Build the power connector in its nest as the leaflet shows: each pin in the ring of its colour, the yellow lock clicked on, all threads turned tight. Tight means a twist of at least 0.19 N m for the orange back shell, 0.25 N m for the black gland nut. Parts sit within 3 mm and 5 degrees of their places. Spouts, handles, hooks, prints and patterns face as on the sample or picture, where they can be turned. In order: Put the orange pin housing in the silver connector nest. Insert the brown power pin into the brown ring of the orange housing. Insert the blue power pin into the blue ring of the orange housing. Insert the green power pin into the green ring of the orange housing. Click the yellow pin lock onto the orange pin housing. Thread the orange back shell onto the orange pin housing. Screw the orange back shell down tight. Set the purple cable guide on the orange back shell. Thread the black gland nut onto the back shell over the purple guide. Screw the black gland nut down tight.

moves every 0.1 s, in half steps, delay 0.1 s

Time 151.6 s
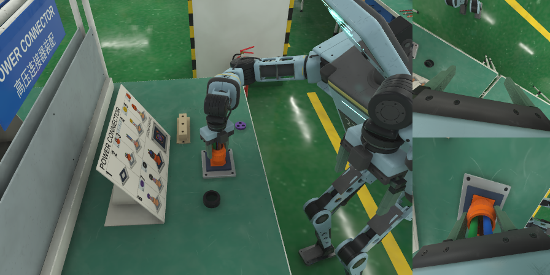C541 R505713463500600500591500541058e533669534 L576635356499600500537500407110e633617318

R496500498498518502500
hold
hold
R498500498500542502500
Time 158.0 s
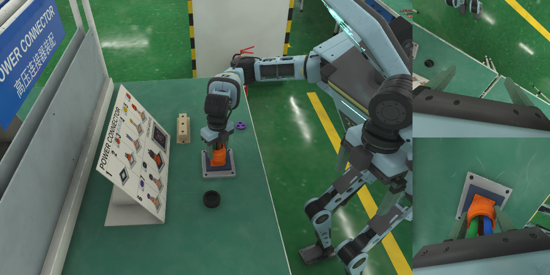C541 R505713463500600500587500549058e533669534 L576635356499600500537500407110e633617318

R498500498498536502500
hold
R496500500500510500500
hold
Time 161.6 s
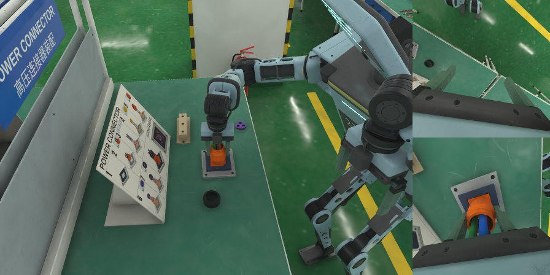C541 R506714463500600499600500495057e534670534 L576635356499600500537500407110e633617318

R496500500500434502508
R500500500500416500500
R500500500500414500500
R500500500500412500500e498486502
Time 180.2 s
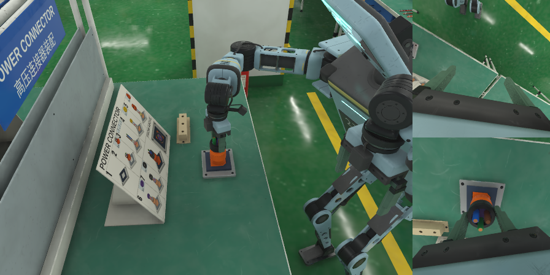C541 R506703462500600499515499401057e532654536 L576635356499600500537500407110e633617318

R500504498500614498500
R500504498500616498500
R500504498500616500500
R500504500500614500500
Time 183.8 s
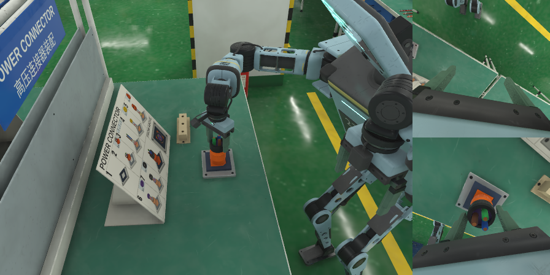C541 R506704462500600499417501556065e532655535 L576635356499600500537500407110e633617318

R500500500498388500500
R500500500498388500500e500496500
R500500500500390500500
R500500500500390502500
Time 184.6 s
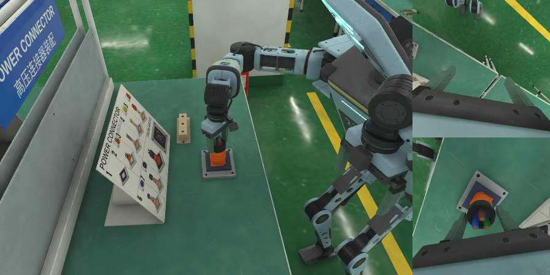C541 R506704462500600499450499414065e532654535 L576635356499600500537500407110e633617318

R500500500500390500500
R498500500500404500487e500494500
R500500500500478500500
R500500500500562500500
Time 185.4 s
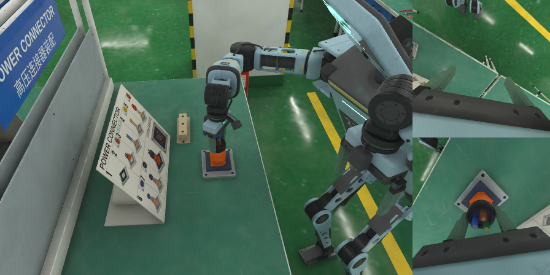C541 R506704462500600499431499428057e532655535 L576635356499600500537500407110e633617318

R500500500500612500500
R500500500500612500500
R500500500500612500500
R500500500500610500500
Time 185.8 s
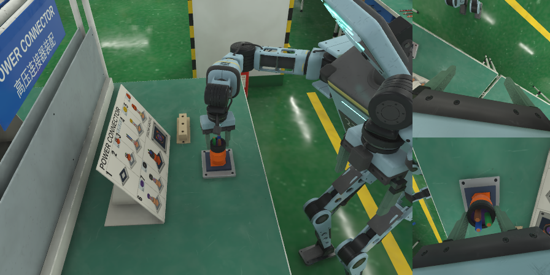C541 R506704462500600499400500503057e532655535 L576635356499600500538500407110e633617318

R500500500500610500500e500496500
R500500500500612500500
R500500500500610500500
R500500500500612500500
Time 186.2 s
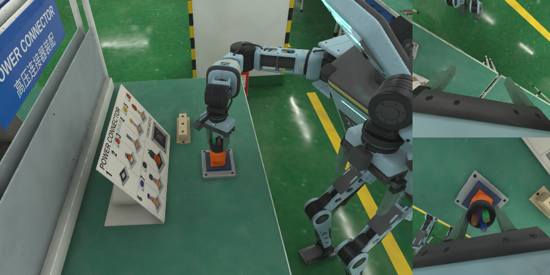C541 R506704462500600499433501574057e532655535 L576635356499600500537500407110e633617318

R500500500498612500500
R500500500498610500500e500498500
R500500498500610500500
R500500498500612500500
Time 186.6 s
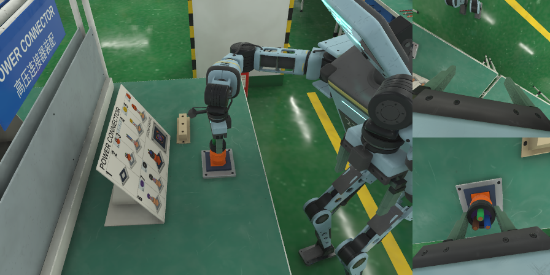C541 R506704462500600499509501600057e532655535 L576635356499600500537500407110e633617318

R500500500498612500500
R500500500498612500500
R500500498500612500500e500498500
R500500498500612500500
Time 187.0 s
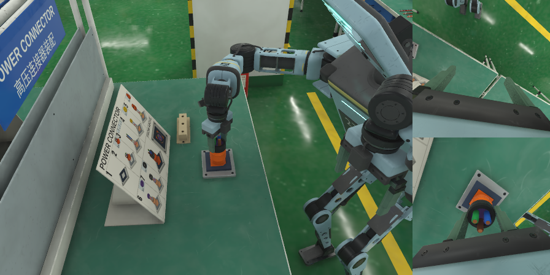C541 R506704462500600499579501561057e532655535 L576635356499600500537500407110e633617318

R500500498498612500500
R500500500498602500500
R500500500500564500500
R500500498500524500500
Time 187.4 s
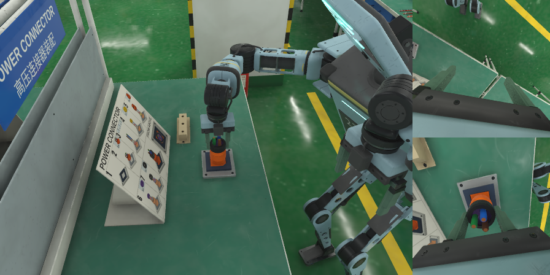C541 R506704462500600499600500497057e532656535 L576635356499600500537500407110e633617318

hold
hold
R500500500498454500510
R500500500498408500508e500492502
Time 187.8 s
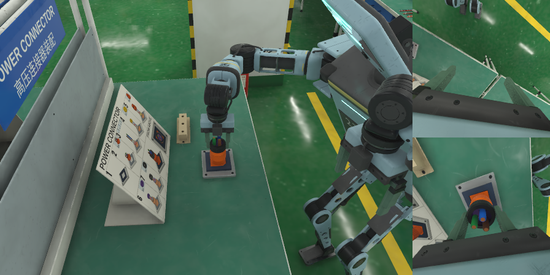C541 R506704462500600499600500508062e532656535 L576635356499600500537500407110e633617318

R500500500500390502500
R500500500500390502500
R500500500500390500500
R500500502500390500500
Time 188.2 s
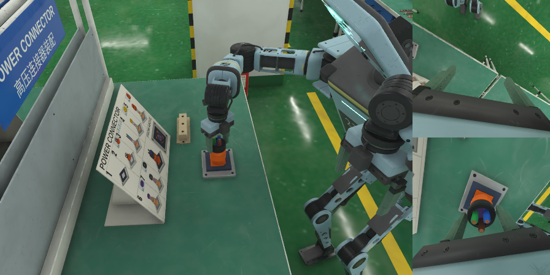C541 R506704462500600498563501578065e532655535 L576635356499600500538500407110e633617318

R500500500500388500500e500494500
R500500500500386500500
R500500500500386500500
R500502500500388502500
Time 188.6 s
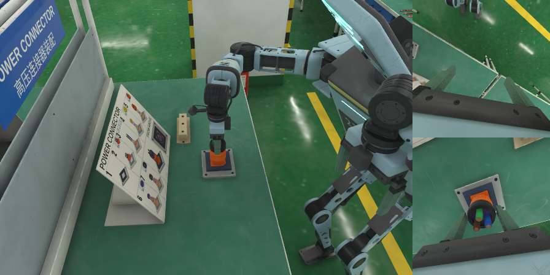C541 R506704462500600498485502599065e532655535 L576635356499600500537500407110e633617318

R500500500500390502500
R500500500500388500500e500496500
R500500500500388500500
R500500500500388500500
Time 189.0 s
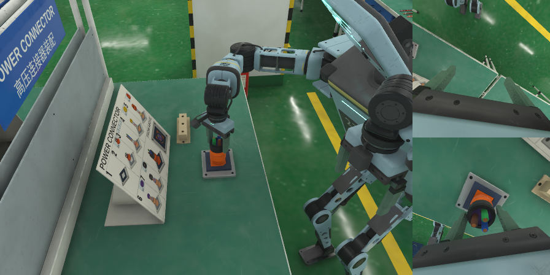C541 R506704462500600498417501555065e532655535 L576635356499600500537500407110e633617318

R500500500500390500500
R500500500500388500500e500494502
R500500500500390500500
R500498500500390500500
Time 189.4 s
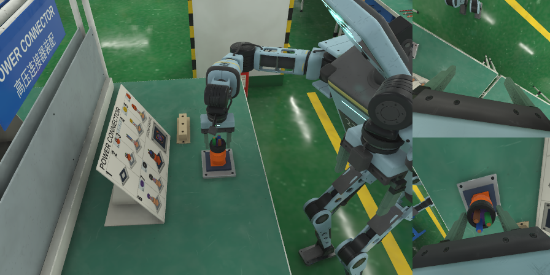C541 R506704462500600499403500477065e532654535 L576635355499600500538500407110e633617318

R500498500500388502500
R500502500500390502500
R500502500500388500500e500494500
R500500500500390500500
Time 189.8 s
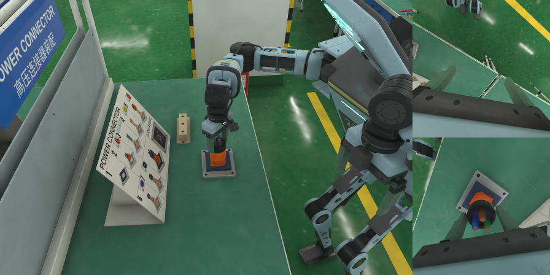C541 R506704462500600499451499413065e532654535 L576635356499600500537500407110e633617318

R498498500500388500500
R500500502500404500487
R500500500500480500500
R500500500500562500500
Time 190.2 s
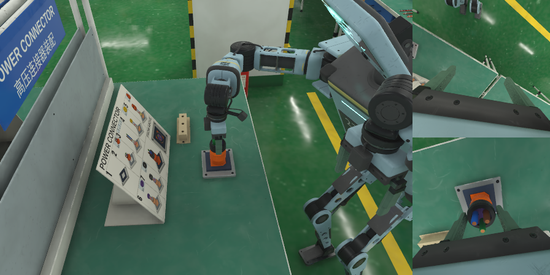C541 R506704462500600498503498400065e532654536 L576635356499600500537500407110e633617318

R500500500500602500500e500496500
R500500500500610500500
R500500500500612500500
R500502500500612498500
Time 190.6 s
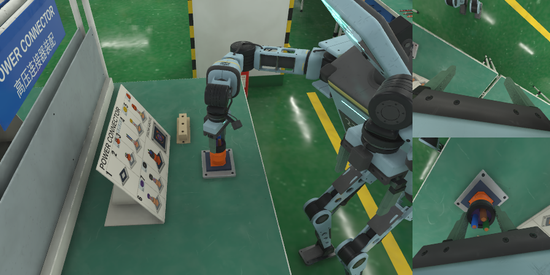C541 R506704462500600499432499427057e532654535 L576635356499600500537500407110e633617318

R500502500500612500500
R500502498500610500494e500498500
R500502498500612500500
R500502498498612500500
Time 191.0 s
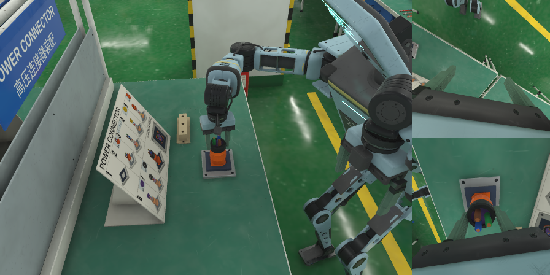C541 R506704462500600499400500500057e532654535 L576635356499600500537500407110e633617318

R500502500498610500500
R500502500498610500500
R500502498500610500500e500498500
R500502498500612500500
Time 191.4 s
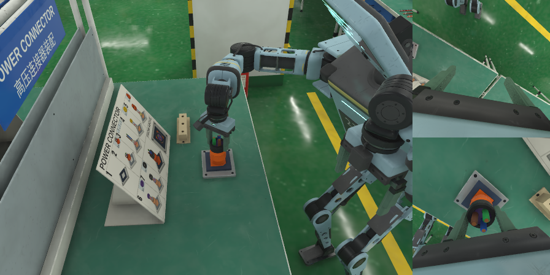C541 R506704462500600499432500573057e532655535 L576635356499600500537500407110e633617318

R500502498498612500500
R500502500498612500500
R500502500498612500500
R500502498498610500500e500498500
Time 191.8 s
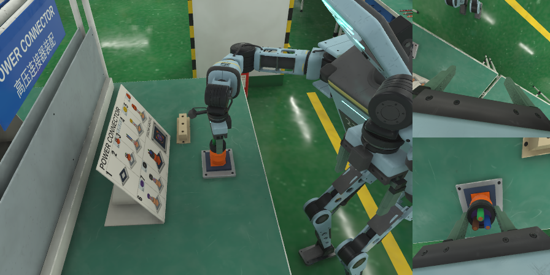C541 R506704462500600499508501600057e532656535 L576635356499600500537500407110e633617318

R498502498498610500500
R498502498498612500500
R500502500498612500500
R500502500498610500500
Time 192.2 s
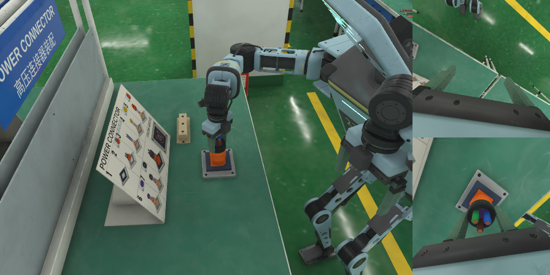C541 R506704462500600499579501562057e532656535 L576635356499600500537500407110e633617318

R500502500498610500500e500500500
R500502500500604500500
R500502500500566500500
R500502500500524500500
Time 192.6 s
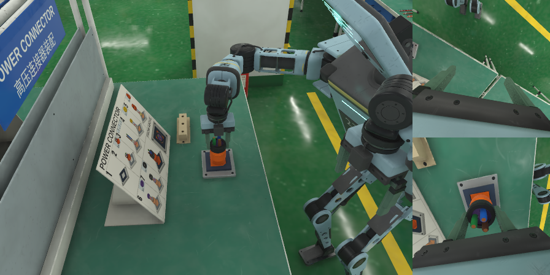C541 R506704462500600499600500499057e532656535 L576635356499600500537500407110e633617318

hold
hold
R500502500500454500510
R500502500500408500508
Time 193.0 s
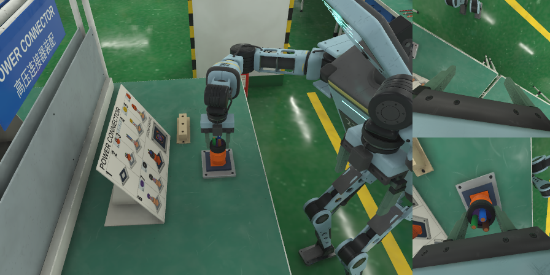C541 R506704462500600499600500509062e532656535 L576635356499600500537500407110e633617318

R500500500500388502500e500494502
R500498500498390502500
R500498500500390500500
R500500500500390500500
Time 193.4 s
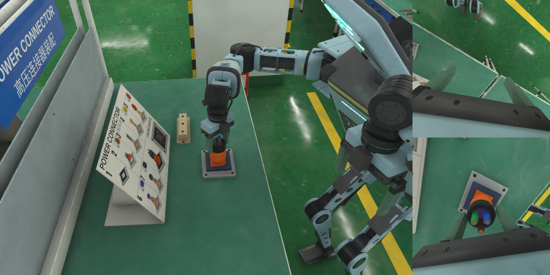C541 R506704462500600499561501579065e532656535 L576635356499600500537500407110e633617318

R498502500500390500500e500496500
R500500500500390500500
R500498500500390500500
R500500500500390500500
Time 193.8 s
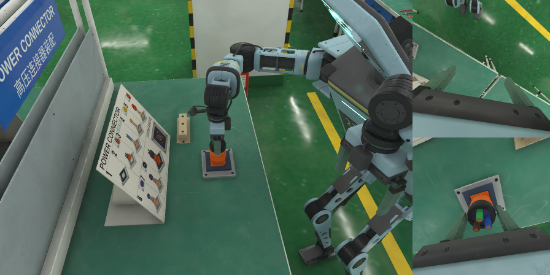C541 R506704462500600499484501599065e532655535 L576635356499600500537500407110e633617318

R500500500500388500500
R500500500500390500500e500496500
R500500500500388500500
R500500500500390502500
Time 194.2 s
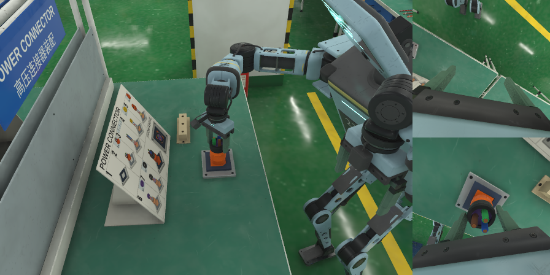C541 R506704462500600499417501556065e532655535 L576635356499600500537500407110e633617318

R500502500500388500500e500498500
R500500500500390500500
R500500500500390500500
R500500500500390500500
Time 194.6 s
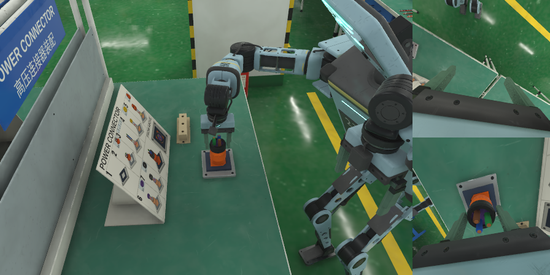C541 R506704462500600499403500477065e532655535 L576635356499600500537500407110e633617318

R500500500500390500500e500496500
R500500500500388500500
R500500500500388500500
R500500500500390500500
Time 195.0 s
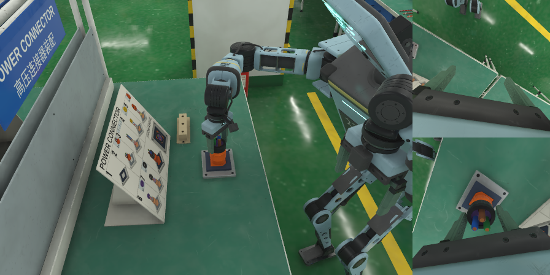C541 R506704462500600499450499414065e532655535 L576635356499600500537500407110e633617318

R500500500500388500500e500494502
R500500500500404500489
R500500500500480500500
R500500500500562500500
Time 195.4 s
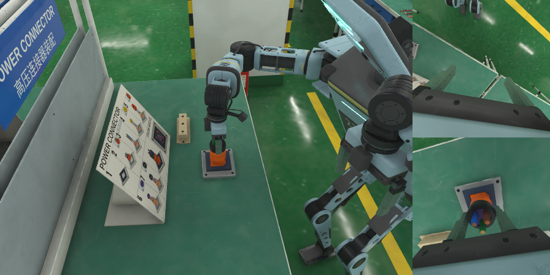C541 R506704462500600499503499400057e532654536 L576635356499600500537500407110e633617318

R500500500500602500500
R500500500500610500500
R500500500500610500500e500496500
R500500500500610500500
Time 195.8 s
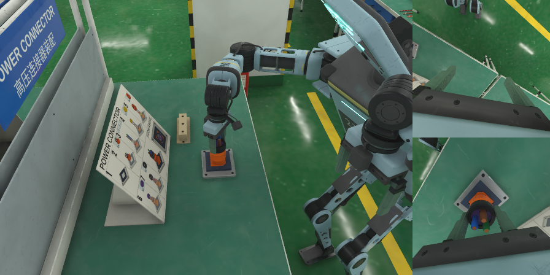C541 R506705462500600499432499426057e532654536 L576635356499600500537500407110e633617318

R500500500500610498500
R500500500500612498500
R500500500500610500500
R500500500500608500500e500498500
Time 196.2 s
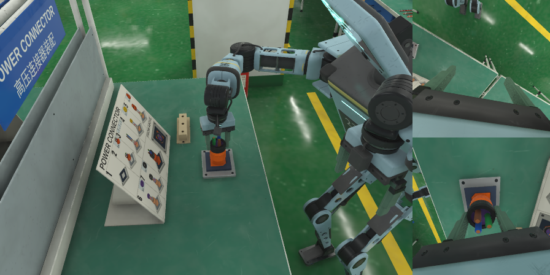C541 R506705462500600499400500499057e532655535 L576635356499600500537500407110e633617318

R500500500500610500500
R500500500498610500500
R500500500498610500500
R500500500500610500500e500500500
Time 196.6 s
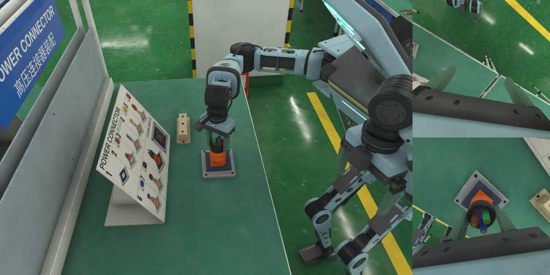C541 R506705462500600499430501572057e532655535 L576635356499600500537500407110e633617318

R500500498500610498500
R500500498498610500500
R500500500498610500500
R500500500498612500500e500500500
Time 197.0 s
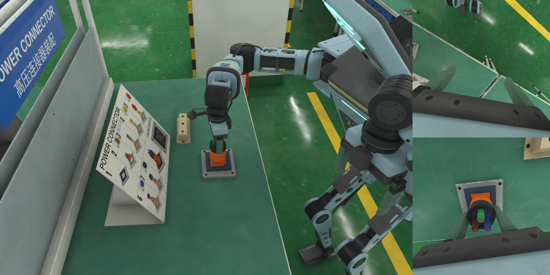C541 R506705463500600499504501600057e532656535 L576635356499600500537500407110e633617318

R500500498498612500500
R500500498498610500500
R500500498498610500500e500500500
R500500498498604500500
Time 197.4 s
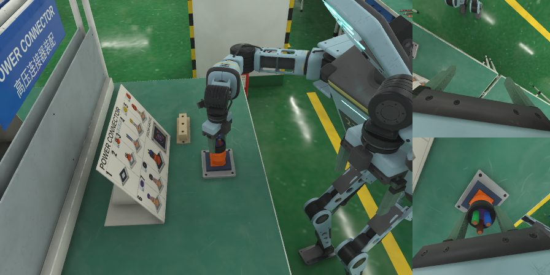C541 R506705463500600499576501565057e532656535 L576635356499600500537500407110e633617318

R500500498498570500500
R500500498498534500500
R500500498500512500500
hold
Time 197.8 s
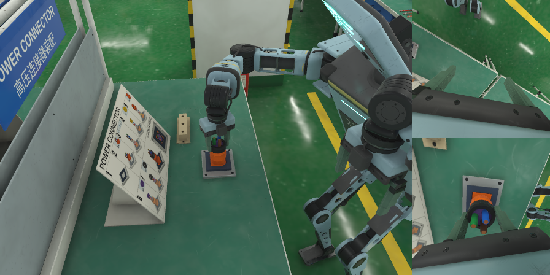C541 R506705462500600499593500536057e532656535 L576635356499600500537500407110e633617318

hold
R500500500
R500500500498492502510
R500500500498460502508
R500500500500426500500
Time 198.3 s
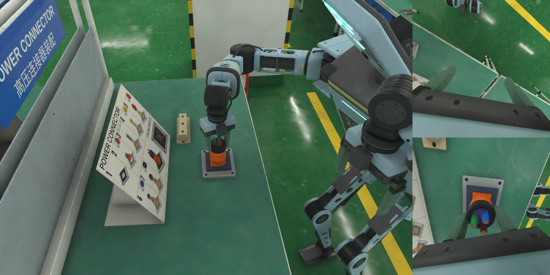C541 R506705462500600498591501541067e532656535 L576635356499600500537500407110e633617318

R500500500500408500500e500494502
R500500500500404500500
R500500500500406500500
R500500500500418500489
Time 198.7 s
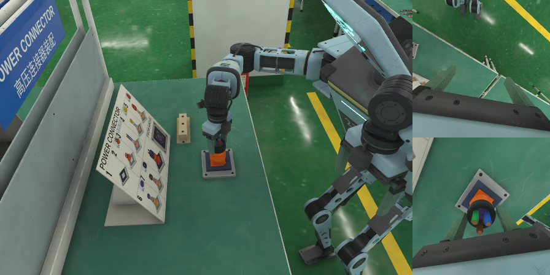C541 R506705462500600498546501589065e532656535 L576635356499600500538500407110e633617318

R500500500500480500500
R500500500500550500500
R500500500500586500500
R500500500500592500496e500494500
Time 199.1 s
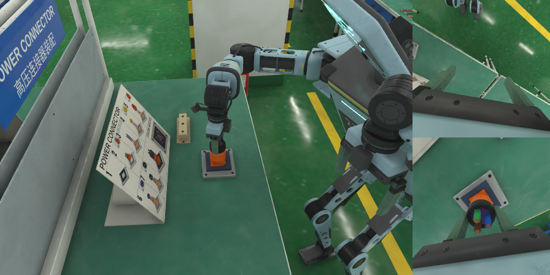C541 R506705462500600498546501589057e532656535 L576635356499600500537500407110e633617318

R498500500500592500500
R498500500500588500500
R500500500500562500500
R500500500500534500500
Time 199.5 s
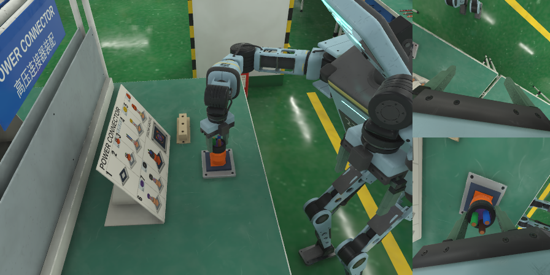C541 R506705462500600499589501545058e532656535 L576635356499600500537500407110e633617318

R500500500500514500500
hold
hold
R500500500500538500490
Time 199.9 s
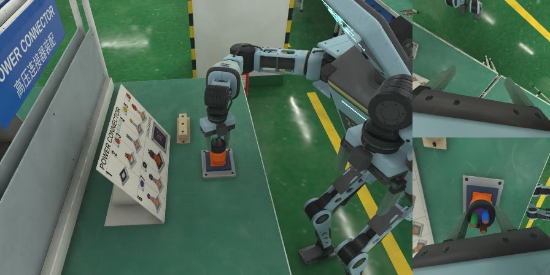C541 R506705462500600499593500537057e532656535 L576635356499600500537500407110e633617318

R500500500500570500500
R500500500500560500500
R500500500500536500500
R500500502500522500500
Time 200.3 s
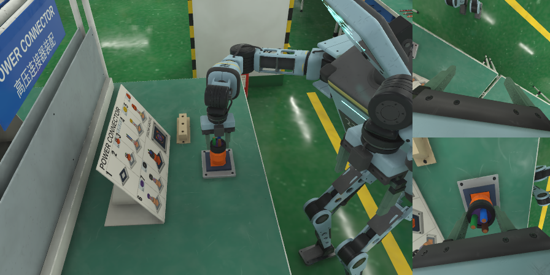C541 R506705462500600499600500506057e532656535 L576635355499600500538500407110e633617318

R500500502
hold
hold
R500500500500508500510
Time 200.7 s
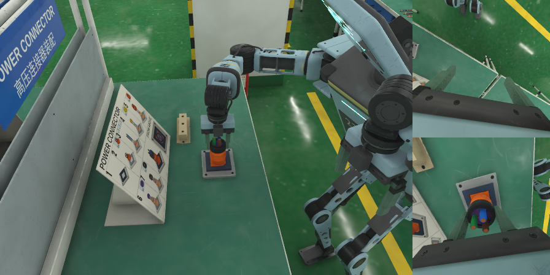C541 R506705462500600499600500502057e532656535 L576635356499600500537500407110e633617318

R500500500500508500508
R500500500
R500500500500502500500
R500492500
